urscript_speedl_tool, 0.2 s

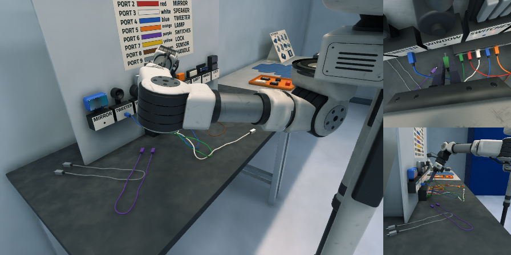R -173 333 812, -37 88 29, 62 0 78, 12. Base. Camera 497, -2 47 88, 100 4 0

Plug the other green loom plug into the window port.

speedl(in_tool([0.000, 0.000, 0.000, 0.00, 0.00, 0.00]), a=5)
rq_move(255)
set_base([0.000, 0.000, 0.00])
